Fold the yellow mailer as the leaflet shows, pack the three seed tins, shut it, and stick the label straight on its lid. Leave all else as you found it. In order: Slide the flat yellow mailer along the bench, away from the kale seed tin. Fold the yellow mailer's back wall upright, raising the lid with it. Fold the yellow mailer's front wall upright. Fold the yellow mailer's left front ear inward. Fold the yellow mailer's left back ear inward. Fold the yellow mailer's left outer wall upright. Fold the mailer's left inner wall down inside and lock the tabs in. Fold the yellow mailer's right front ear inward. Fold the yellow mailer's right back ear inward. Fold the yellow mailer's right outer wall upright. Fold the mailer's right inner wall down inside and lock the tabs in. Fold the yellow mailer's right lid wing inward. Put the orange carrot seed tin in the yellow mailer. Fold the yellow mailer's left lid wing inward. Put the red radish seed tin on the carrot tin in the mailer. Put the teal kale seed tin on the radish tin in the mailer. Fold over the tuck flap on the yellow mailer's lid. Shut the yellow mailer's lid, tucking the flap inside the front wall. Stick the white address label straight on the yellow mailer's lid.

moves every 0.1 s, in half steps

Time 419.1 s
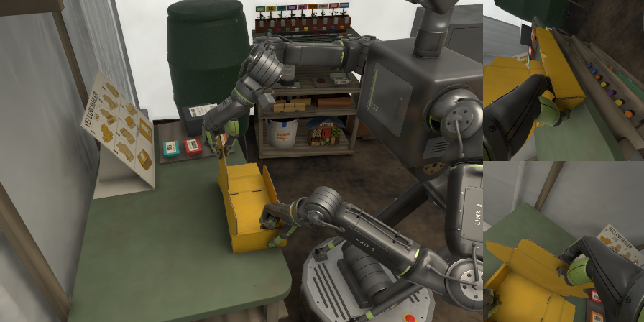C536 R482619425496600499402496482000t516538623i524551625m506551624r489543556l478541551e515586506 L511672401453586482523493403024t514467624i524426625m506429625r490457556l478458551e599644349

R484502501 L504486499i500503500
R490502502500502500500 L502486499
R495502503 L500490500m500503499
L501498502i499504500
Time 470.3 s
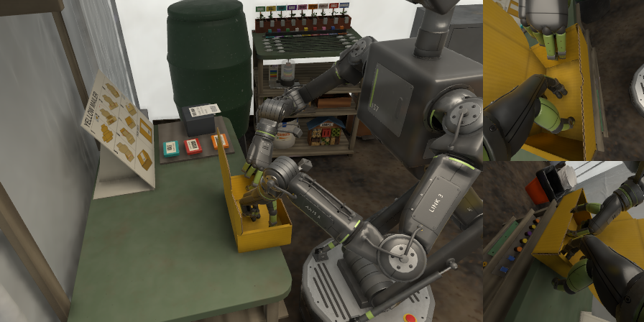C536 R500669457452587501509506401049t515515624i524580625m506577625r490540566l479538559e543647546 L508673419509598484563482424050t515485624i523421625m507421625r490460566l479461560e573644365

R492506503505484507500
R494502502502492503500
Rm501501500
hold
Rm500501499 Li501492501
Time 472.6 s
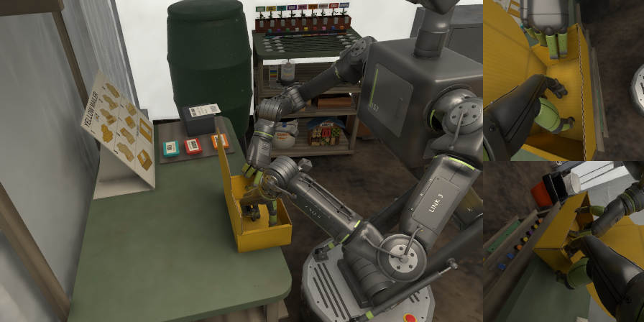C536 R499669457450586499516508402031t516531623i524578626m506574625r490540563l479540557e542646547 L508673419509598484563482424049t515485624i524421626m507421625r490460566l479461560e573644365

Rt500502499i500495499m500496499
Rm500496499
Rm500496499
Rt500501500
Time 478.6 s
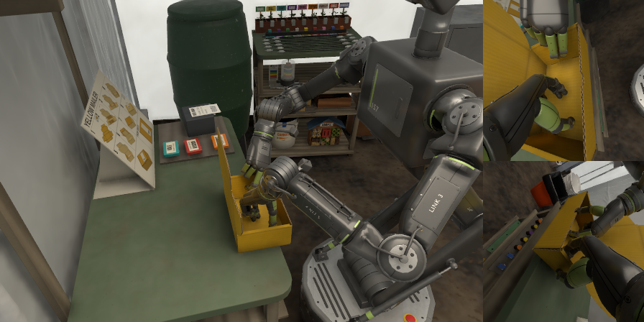C536 R499669457450586499516508402024t516534623i524575625m507571625r490540563l479540557e542646547 L508674419509598484563482424050t515485624i524421625m507421625r490460566l479461560e573644365

Rt500502500i499496500m500496499
Rt500503499r500501499l500500499 Li500491501
Rt500503499i499495500m499495499
Rt500504499i500495500m499494499r500501499
Rt500504499i500494499r500500499
R498498501t500505499i500494499m500493498l501500499
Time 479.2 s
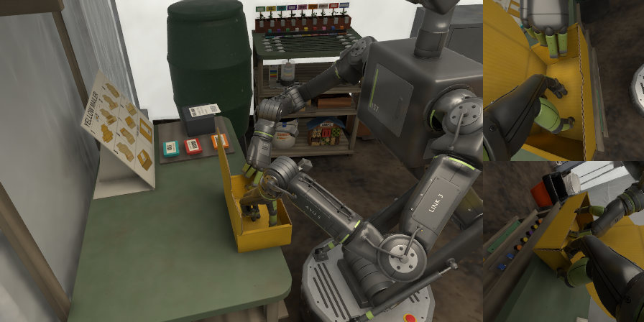C536 R499669457450586499516508402019t516538622i524573625m506570625r490541562l478540556e542646547 L508673419509598484563482424050t515485624i524420625m507421625r490460566l479461560e573644365

Rt500507498i499493499m500493498r500500499
R500498500t500508498i499492499m500492498
R502500499500502500500t500509497m500491497r499500499
R500500500t501511496i499491498m500491497l500501499
Rt501513495i499491498m500490497r500501498
Rt501514495
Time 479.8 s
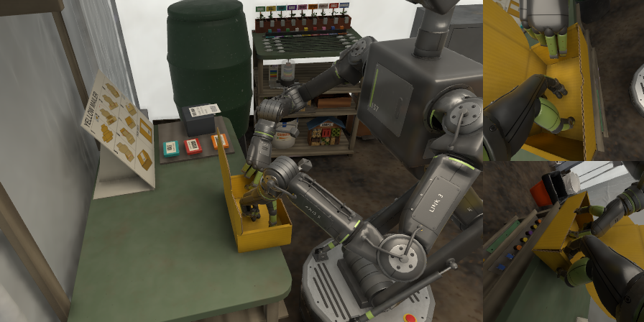C536 R499669457450586499515508401017t516538622i523571625m506568625r490542560l479541554e542646547 L508673419509598484563482424050t515485624i524421625m507421625r490460566l479461560e573644365

Rt501515494i499490498m500489496l500500499
Rt502517494
Rt502518493i499489498m499488496
R499500503
Rt502520491i499488497m499486495r500500499
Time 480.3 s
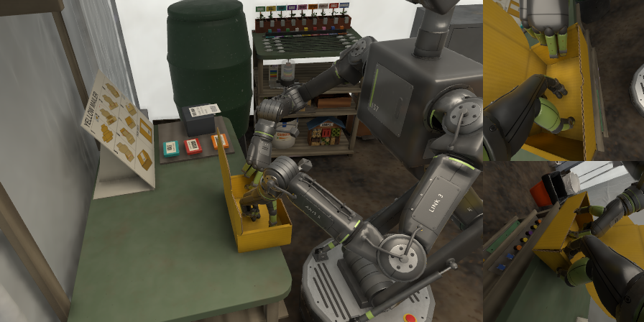C536 R499669457450586499515508401016t516538622i523571626m506568625r490542559l478540553e542646547 L508673419509598484563482424050t515485624i524421625m507421625r490460566l479461560e573644365

hold
Rt503522490i499486496m500485494l500501499
hold
Rt503524489i499486496m500484494r499501499 Li501491501
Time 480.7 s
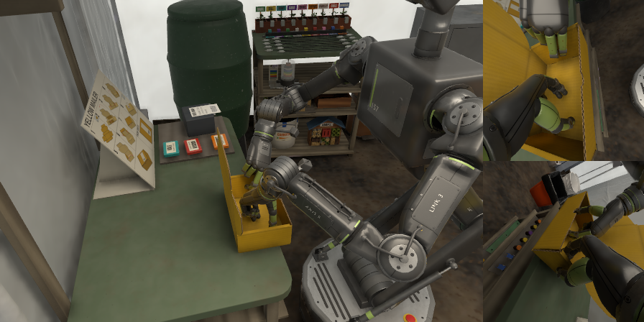C536 R499669457450586499515508401015t516539622i524570625m506568625r490542558l478541553e542646547 L508673419509598484563482424050t515485624i524421625m507421625r490460566l479461560e573644365

R499500503
Rt503526487i498486496m499484493r500501498l501500499
hold
Rt503524488l500500499
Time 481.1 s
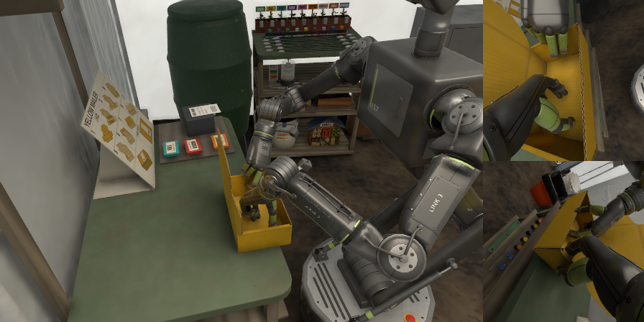C536 R499669457450586499515508401009t516541621i523566624m506565624r490543557l479541552e542646547 L508673419509598484563482424049t515485624i524421626m507421625r490460566l479461560e573644365

Rt502516493i500492498m500489496
Rt502517493 Li501490500
Rt503519491i500494498m500490496
R502496496t503522489i499493498m499488495 Li500489500
R502498496t503519491i499494499m499489496
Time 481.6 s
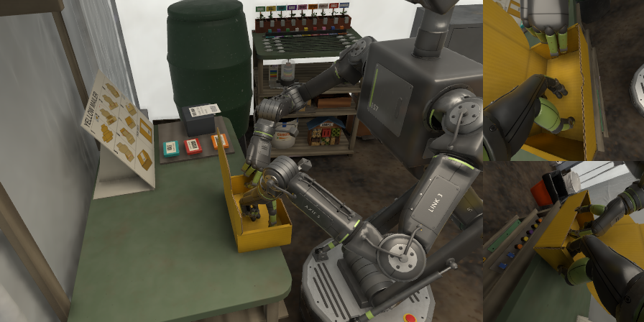C536 R499669458450586500515508401005t516544621i523563624m506563624r490543556l478541551e542646547 L508673419509598484563481424049t515485624i524421625m507421625r490460566l479461560e573644365

R502504496t502513494i499497499m499492497
R502510496t501509496i500499500m500494498
R502516496t501507497i500501500m500496498 Li501489500
R501520497t502505498i500502501m500497499
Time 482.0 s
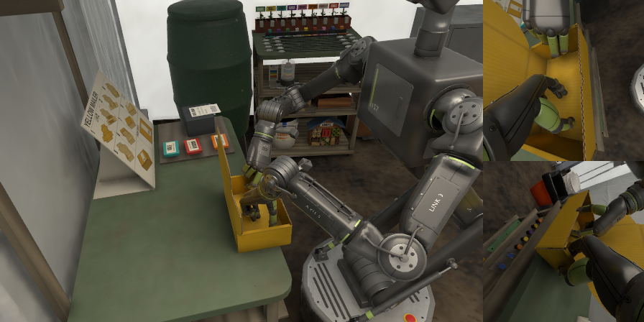C536 R499670457449586499515508401006t515542621i523564624m506562623r490543556l478541551e543646548 L508673419509598483563481424050t515485624i523421625m507421625r490460566l479461560e573644365

R501522497t502504499i500502501m500498500
R501520497i500500499m500499501
R502524499t502507498i500498499m500498500
R500528500t502507498
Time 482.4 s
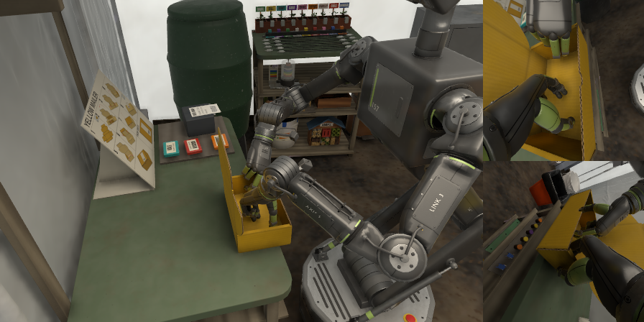C536 R499672457449586498515507401008t515540622i523564624m506562624r490544555l478541551e544647548 L508673419509598483563481424050t515485624i523420625m507421625r490460566l479461560e573644364

R501528502t501505499m500498499
R501528502
hold
Li502491500
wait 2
R498514501t501508497i500499500m500497499 L493504497
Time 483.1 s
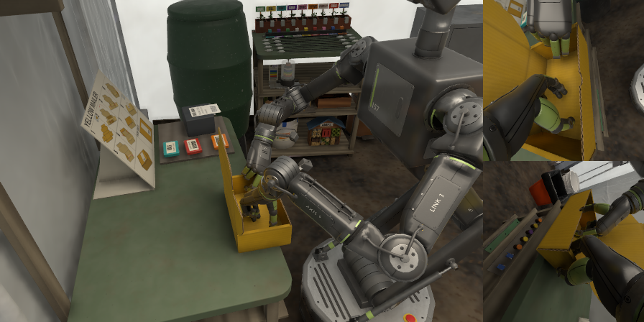C536 R499672457448586498515507401008t515539623i523563624m506561624r490543554l478541551e544647548 L508673418509598483563481425050t515485624i524420625m507421625r490460566l479461560e573644364

R490502500t502517494i500494499m500493498r500499503 L487496495i501492501
R472500495502498499500t503522490i499492498m500491496 L473496492
R456500489500496500500i499493498m500490496r500500501 L463498492497498499500i500497500
R455502487t502522490i499492497m499488495 L462498490i500499500
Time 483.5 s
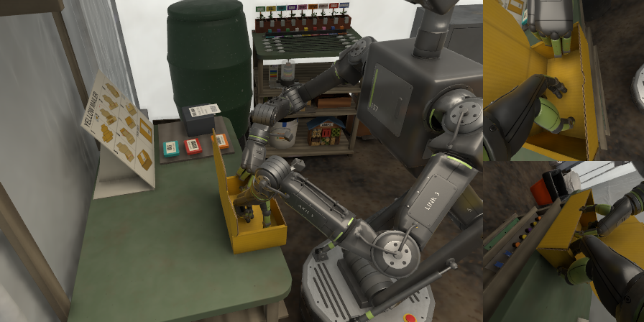C536 R494672456449586499516508402005t516541623i523561624m507561624r490543556l478541551e541646545 L503673417510598482563480425053t515485624i525415626m507421625r490460566l479461560e570643366

R460500488500498500500 L465500492500498500500i499500500
R475500493 L479508495500498500500i499501500
Ri499493498 L493516497i499502500
L503516498i499502500
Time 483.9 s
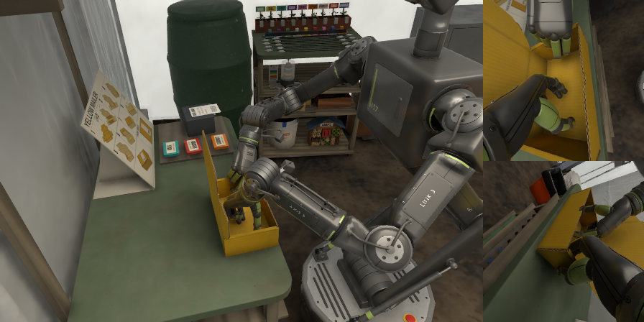C536 R488672454449586498517508402004t516541623i523561624m506561624r490543556l478541551e539644543 L497673416510598483564481425051t515485624i525418625m507421625r490460566l479461560e567641368

hold
Li499501501
hold
Rt502517493i499494498m500491496 Li499501501
R499500498t501506498i500498499m500497499 L504520492
R499498498t500499500i500501500m500501500 L504524492i499501500
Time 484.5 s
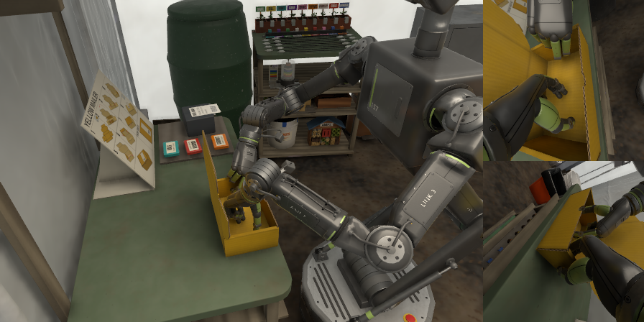C536 R488672454449586498517508402005t516541623i523561624m506561624r490543556l478541551e539644543 L497673417509598484564482425050t515486624i524420626m507421625r490460566l479461560e567642368

R502492499t500497500i500503500m500503500
R506480498t500495500i500505500m500505500
R510456498496496498500t500477500i500518501m500517500r500499502l500499501
R514436500492494496500t500478501i500516501m500514501r500498506l501498505
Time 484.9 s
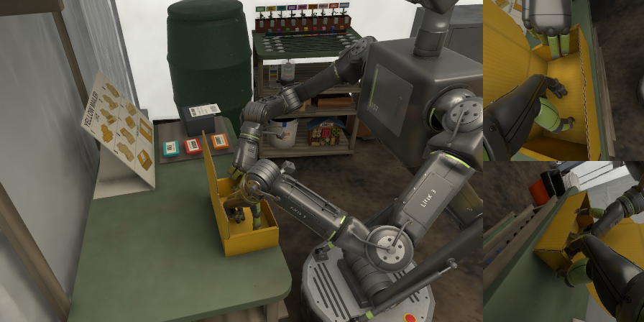C536 R489667454450586496519507402022t516532623i523569624m506569625r490543556l478541552e538643543 L497674417509598485564483425049t515486624i524421625m507421625r490460566l479461560e568642368

R517422507488500489500i500509501r500499504l501499504
R517424515486508480500r500499503
R509446520489518471500r500498504l500500502
R501470526491528462500
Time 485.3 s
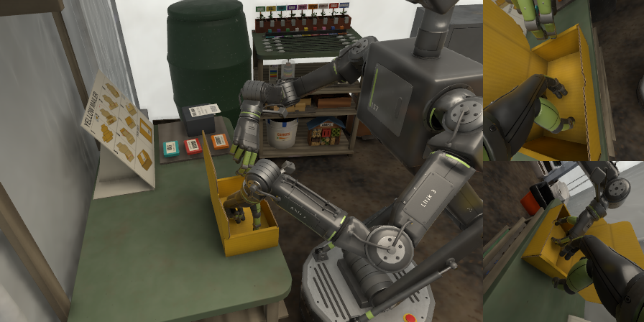C536 R493653457462592491513496401047t515516624i523578625m506578625r490540562l478540556e535639546 L497674417509598485564483425049t515486624i524421625m507421625r490460566l479461560e568642368

R496484529493532461500l500500502
R493488529493534461500r500500502l500500502
R493488529493534461500
R493490529494532460500r500501501 Li500499501
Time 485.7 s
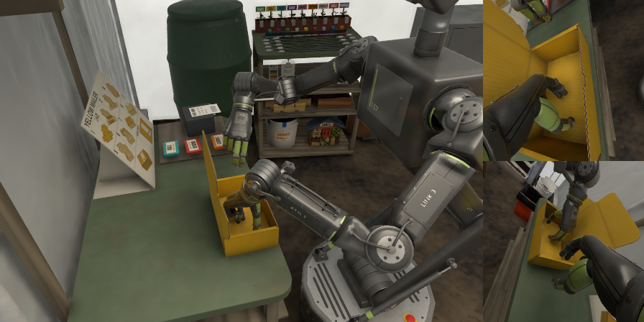C536 R493650464488599492485490402047t516516624i523578625m506578625r490539565l478540558e536637548 L497674417509598485564483425049t515486624i524421625m507421625r490460566l479461560e568642368

R492490530494532460500l501499501
R488490532493532461500
R484492530491532462500
R482494527488532462500
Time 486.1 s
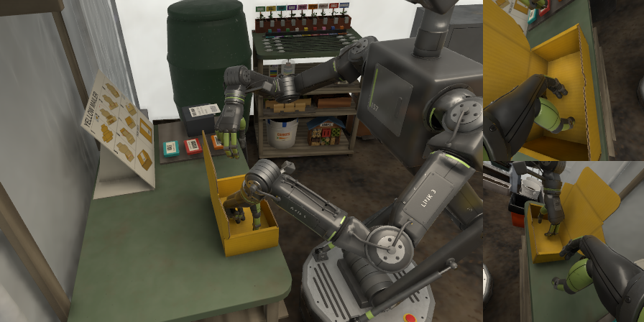C536 R491648471515598486460493409047t516516624i523578625m506578625r490540566l479539559e536636550 L497674417509598485564483425049t515485624i524421625m507421625r490460566l479461560e568642368

R477494523484532463500 Li499498501
R473496521481532465500
R471496518479530466500
R467496513477530467500
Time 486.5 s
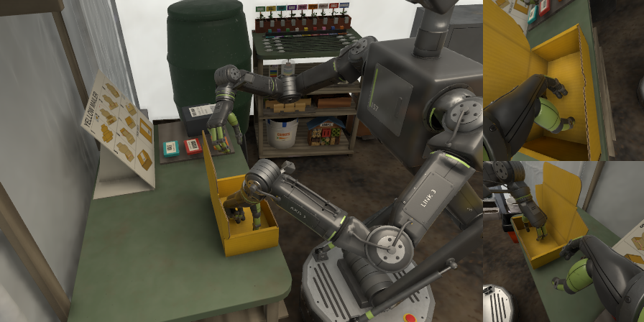C536 R486647475536587466437496422047t516516624i523578625m506578625r490540566l479539559e538637551 L497674417509598485564483425049t515485624i524421625m507421625r490460566l479461560e568642368

R466498507474530469500
R463500503471530472500
R458502500469530473500
R455502495469530473500
